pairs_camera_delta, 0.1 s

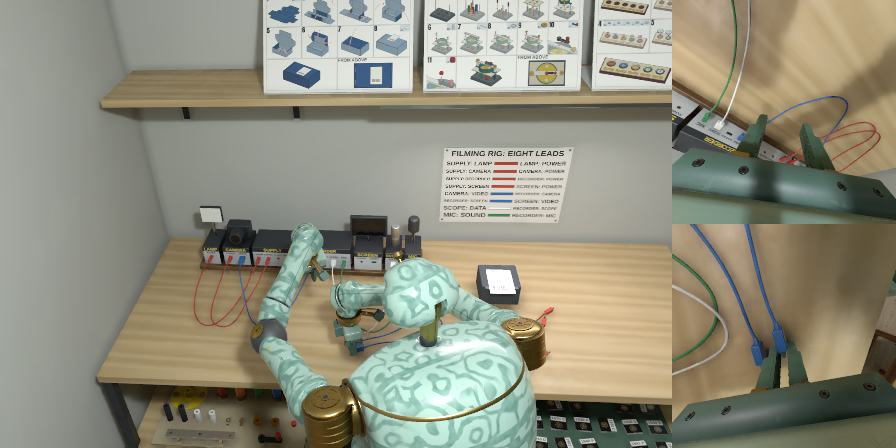R 48 363 1664, 9 81 58, 19 56 -81, 11. L -94 168 1726, -7 61 79, -92 27 -29, 46. Base. Camera 1262, -4 -82 -57

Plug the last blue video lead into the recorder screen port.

R: position x=-2 y=-44 z=-23 rotation rx=-1.5 ry=+1.1 rz=+6.0 grip=-11 | L: position x=+2 y=+5 z=-3 rotation rx=-4.8 ry=-2.0 rz=-8.8 grip=+9 | base forward=+0 left=+0 turn_left=+0.0
